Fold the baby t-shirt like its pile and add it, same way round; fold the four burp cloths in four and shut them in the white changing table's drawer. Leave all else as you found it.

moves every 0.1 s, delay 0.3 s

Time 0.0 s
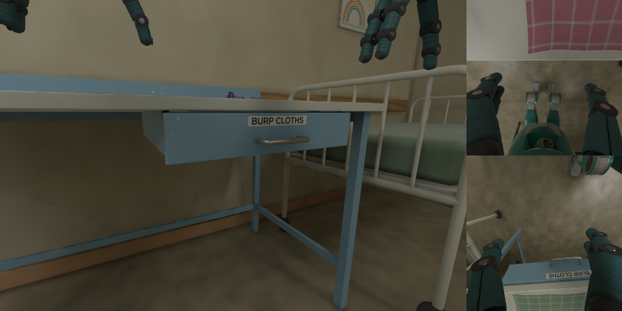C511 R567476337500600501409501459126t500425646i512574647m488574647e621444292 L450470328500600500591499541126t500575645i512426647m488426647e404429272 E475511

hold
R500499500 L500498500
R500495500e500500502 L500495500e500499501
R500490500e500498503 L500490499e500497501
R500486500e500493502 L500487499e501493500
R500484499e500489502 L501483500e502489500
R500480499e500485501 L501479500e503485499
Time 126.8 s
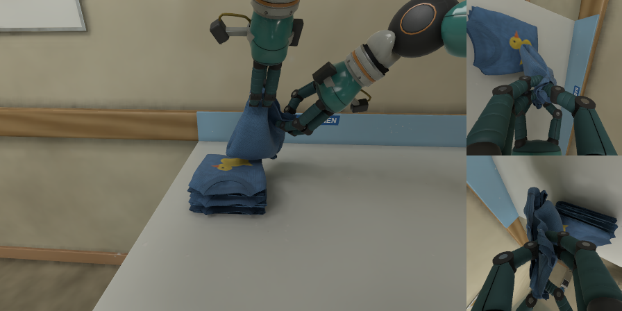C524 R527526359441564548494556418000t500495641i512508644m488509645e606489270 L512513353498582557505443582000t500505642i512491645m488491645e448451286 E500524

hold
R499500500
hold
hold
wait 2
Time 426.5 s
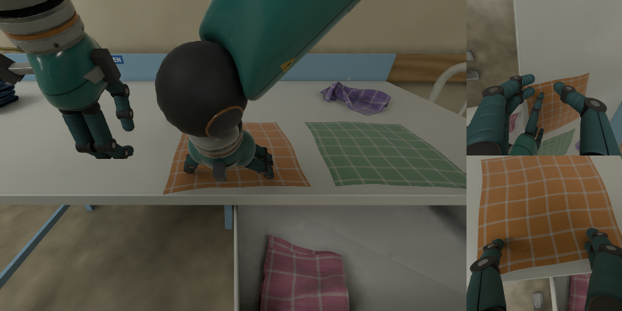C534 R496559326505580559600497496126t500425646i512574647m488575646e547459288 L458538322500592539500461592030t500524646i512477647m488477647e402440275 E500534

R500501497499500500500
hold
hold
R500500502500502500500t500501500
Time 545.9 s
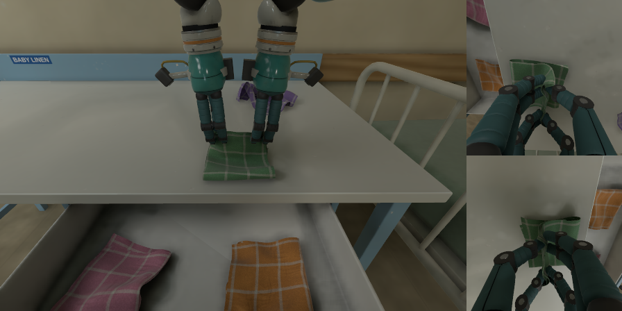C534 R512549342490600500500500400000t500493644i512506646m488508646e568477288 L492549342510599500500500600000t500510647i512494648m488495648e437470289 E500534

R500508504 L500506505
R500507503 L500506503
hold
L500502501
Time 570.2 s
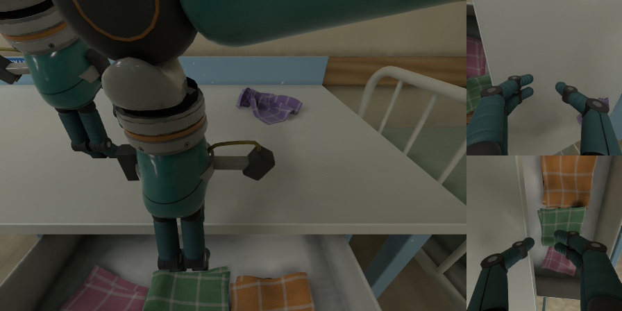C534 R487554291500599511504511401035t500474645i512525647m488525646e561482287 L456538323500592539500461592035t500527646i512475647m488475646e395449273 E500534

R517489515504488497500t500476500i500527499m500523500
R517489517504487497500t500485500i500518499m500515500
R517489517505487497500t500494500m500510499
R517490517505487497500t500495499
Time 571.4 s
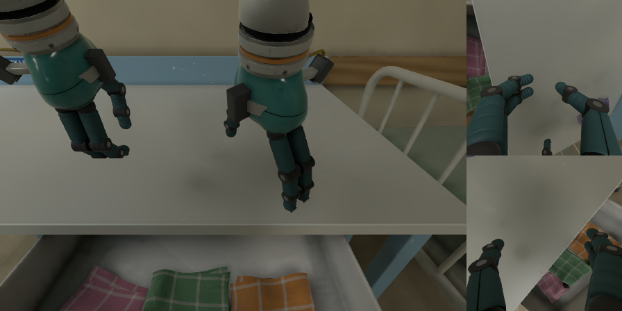C534 R509542314500595532559525423126t500425645i512574646m488574646e581467286 L456538323500592539500461592035t500527646i512475647m488475646e395450273 E500534

R515502525506492492500
R516503527506492492500e499495500
R515503529506492492500
R515503530506492492500
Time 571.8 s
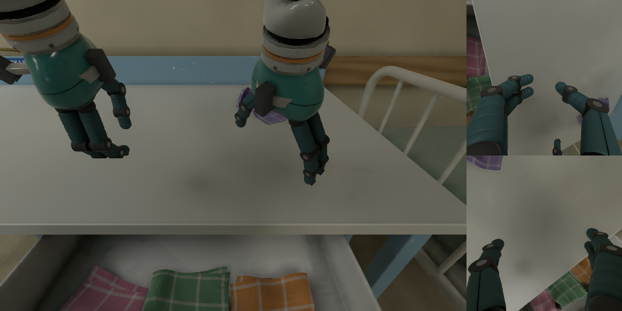C534 R516542324504592540572525435126t500425645i512574646m488574646e583465285 L456538323500592539500461592035t500527646i512475647m488475646e395450273 E500534

R515504530506491492500 L500501500
R515504530506491492500
R516504531506492492500
R515504531506492492500
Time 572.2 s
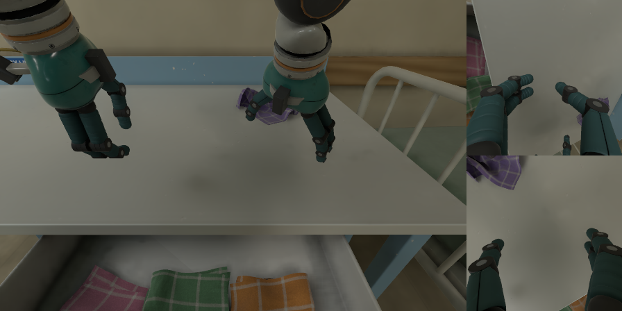C534 R523543337510587549582521447126t500425645i512574646m488574646e583464285 L456538323500592539500461592035t500527646i512475647m488475646e395450273 E500534

R515505531506492492500
R514505530506492492500
R514505530506491492500
R514504529506491492500
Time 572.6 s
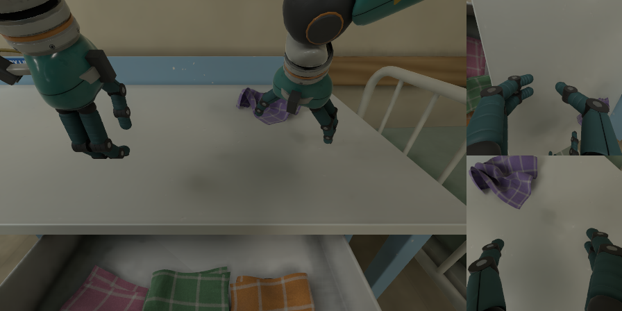C534 R530545351513580558590514460126t500425645i512574646m488574646e582465286 L456538323500592539500461592035t500527646i512475647m488475646e395450273 E500534

R514504528506492492500e494504502
R512504526506492492500
R512503526506491492500
R512503524506492492500
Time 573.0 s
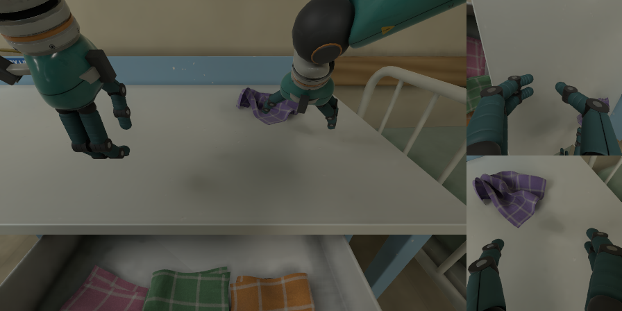C534 R536547364515573567596505473126t500425645i512574646m488574646e580468286 L456538323500592539500461592035t500527646i512475647m488475646e395450273 E500534

R510503520506492492500
R506502511504495495500
hold
hold
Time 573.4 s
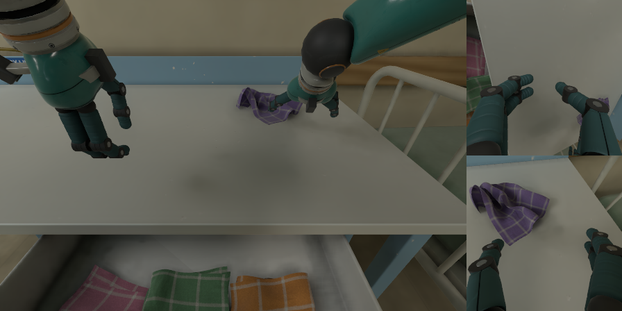C534 R541548376515565575599495485126t500425645i512574646m488574646e578471287 L456538323500592539500461592035t500527646i512475647m488475646e395449273 E500534

R500500500
R500501501
R499504505
R499508508501500500500
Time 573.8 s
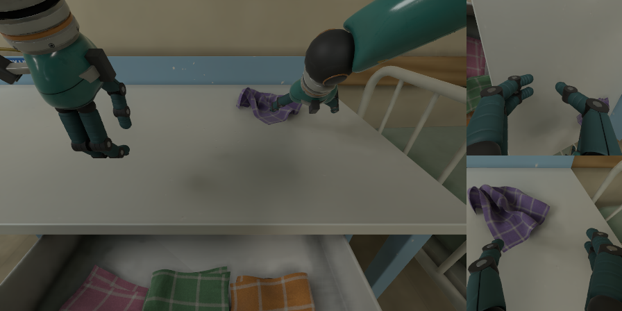C534 R543549379514561578599491489126t500425645i512574646m488574646e577472287 L456538323500592539500461592035t500527646i512475647m488475646e395449273 E500534

R499510511
R500510512501500500500
R499510510501500500500
R499509507
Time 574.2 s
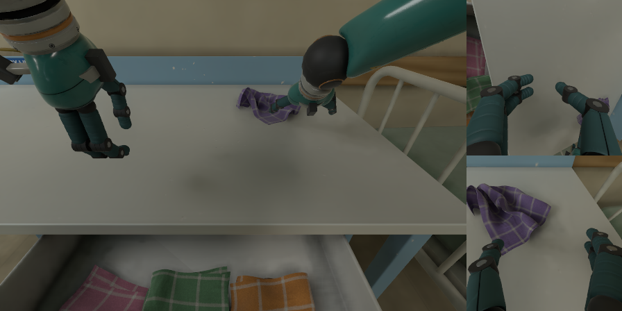C534 R543551381514561578599491489126t500425645i512574646m488574646e575474287 L456538323500592539500461592035t500527646i512475647m488475646e395450273 E500534

R499508504
R500507503
R500507502
R501506502
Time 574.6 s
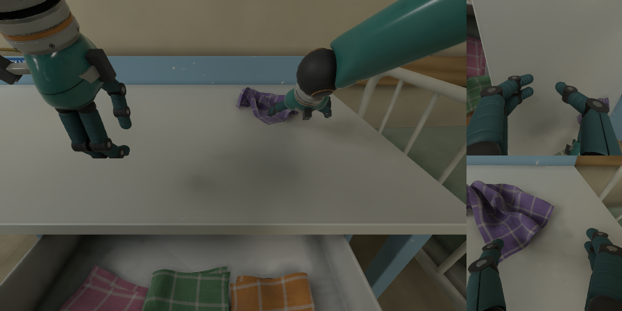C534 R543555385515560578599491488126t500425645i512574646m488574646e571480287 L456538323500592539500461592035t500527646i512475647m488475646e395450273 E500534

R500506501
R500504501
R500504500
R500503500500500499500
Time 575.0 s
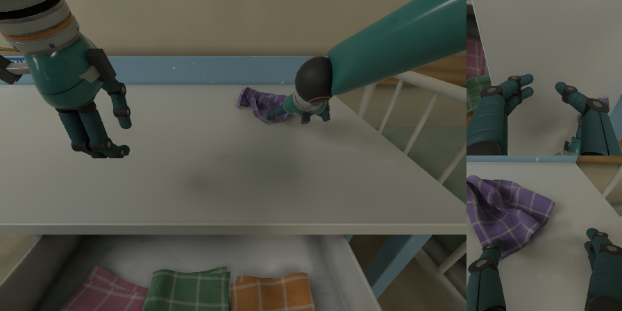C534 R543558386514560578599491488126t500425645i512574646m488574646e568483286 L456538323500592539500461592035t500527646i512475647m488475646e395450273 E500534

hold
hold
R499503494499500499500t500500501
R499503488497500499500
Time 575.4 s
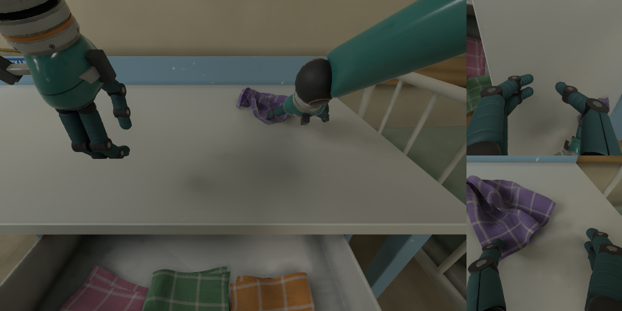C534 R543558386514560579599492488126t500425645i512574646m488574646e568484286 L456538323500592539500461592035t500527646i512475647m488475646e395450274 E500534

R499503484
R499503483497499499500
R499503482496499499500
R499503482496499499500
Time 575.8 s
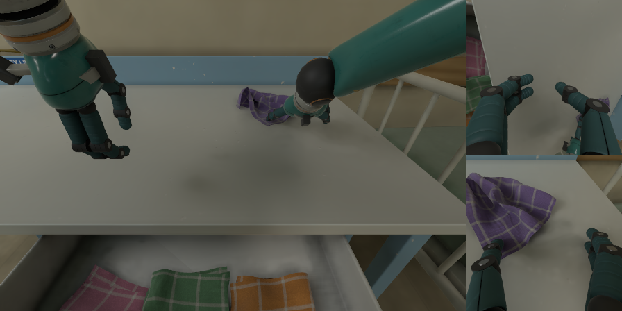C534 R542558383514561578599493488126t500424646i512574646m488574646e570482286 L456538323500592539500461592035t500527646i512475647m488475646e395450273 E500534

R498503482496499499500
R498503481496499498500e506491500
R498503481496499498500e505491500
R499504480496500499500e506493500
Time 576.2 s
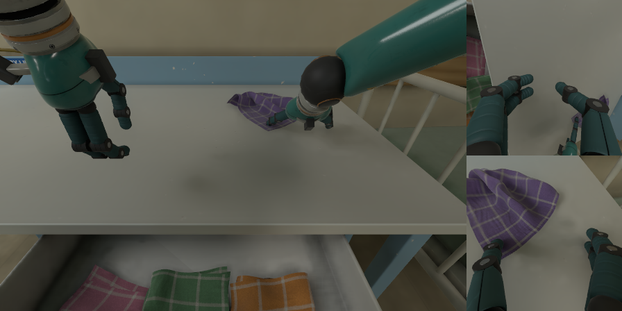C534 R541558376512564576599493490126t500424646i512574646m488574646e575479286 L456538323500592539500461592035t500527646i512475647m488475646e395450273 E500534

R498504480496500499500t500502500
R498503480496499499500
R497503479496499498500
R497503478495499498500
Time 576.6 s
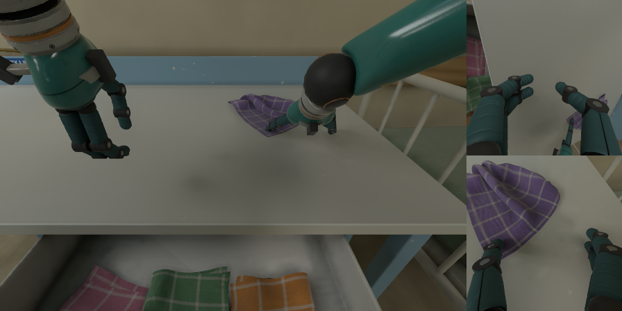C534 R540558369512567573599494490126t500424646i512574646m488574646e579475286 L456538323500592539500461592035t500527646i512475647m488475646e395450273 E500534

R494504477495499499500
R493504477495499499500
R492504476495499498500
R490504476495499498500
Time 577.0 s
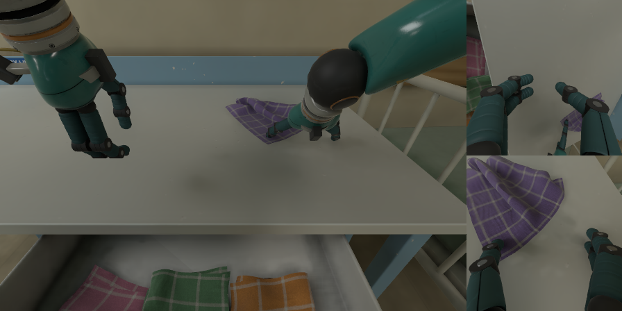C534 R539558360511571570599493491126t500425645i512574646m488574646e582473285 L456538323500592539500461592035t500527646i512475647m488475646e395450274 E500534

R489504475494499499500
R490504476494499499500e496494502
R490504477495499498500
R490503478495499498500
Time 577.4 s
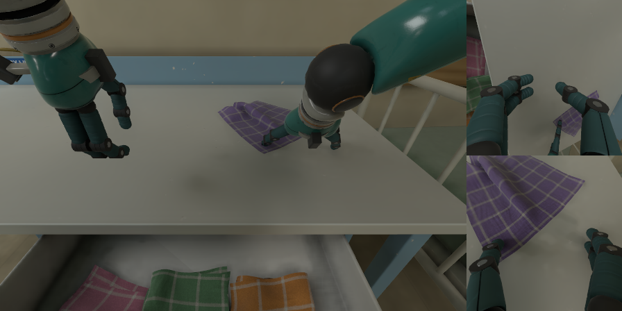C534 R534558351509575566600494492126t500425645i512574646m488574646e584471285 L456538323500592539500461592035t500527646i512475647m488475646e395450273 E500534

R491504479494499498500t500500501
R493504482495499498500
R496504488
R498504494498499498500
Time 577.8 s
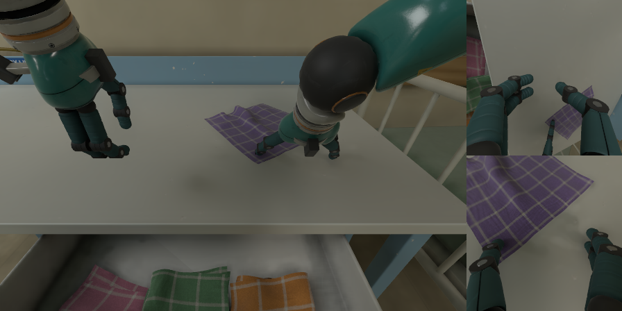C534 R530558342508579561600495493126t500425645i512574646m488574646e583469285 L456538323500592539500461592035t500527646i512475647m488475646e395450274 E500534

hold
Rt500502500
R500504497 L499500500t500504500i500496500m500496500
R499503490498500498500 L497500499t500505500i500495500m500494500
R497503482498502498500 L494500498m500495500
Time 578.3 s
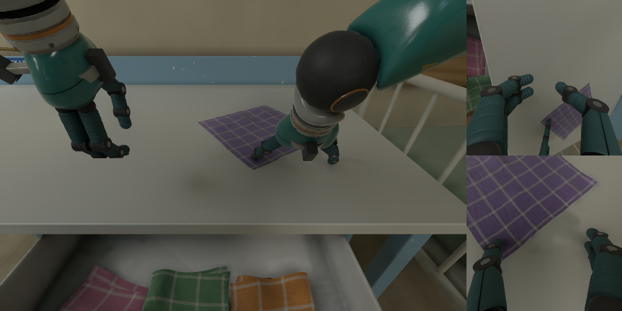C534 R528558338508581559600495494126t500424646i512574646m488574646e583468286 L456538323500592539500461592035t500527646i512475647m488475646e395449274 E500534

R496503478499503498500t500502501 L492499497
R495503477499502498500t500502501 L492499497
R495503476498502498500 L492499497
R495502476498503498500t500502501 L491499496
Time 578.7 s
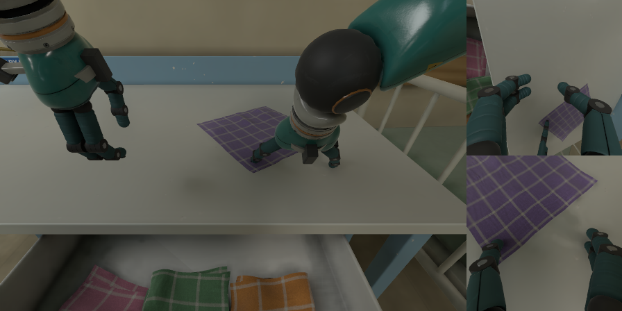C534 R528558335509581558600495492126t500424645i512574646m488574646e583468285 L454538322500592539500461592044t500531646i512471647m488470647e394449273 E500534

R495502477499503498500 L491499496
R494503479499503498500e489502502 L491500497
R492503481499503498500 L491500497
R489503482499503498500 L491499496
